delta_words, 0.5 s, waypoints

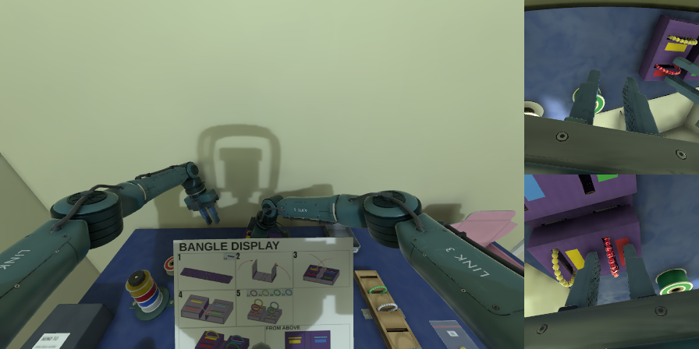R -40 555 429, -37 93 6, -20 -2 -98, 26. L -188 491 482, 33 93 -16, 91 -36 -20, 26. Base. Camera 603, 0 51 86, 100 0 0

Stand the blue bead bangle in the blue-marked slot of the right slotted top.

R right 21 up 27 near 8 open 2 L right 0 B500500500
